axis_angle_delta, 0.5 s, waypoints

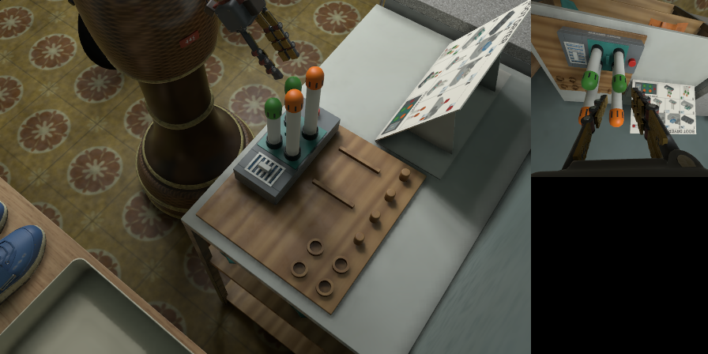R 518 50 278, 55 24 -80, -41 91 -1, 49. Camera 1053 -411 1067, -38 28 -88, 64 76 -3

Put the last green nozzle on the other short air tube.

position: -4.6 -2.0 8.7; rotation: 0.34 0.58 -0.74 0.8; gripper: 9.9
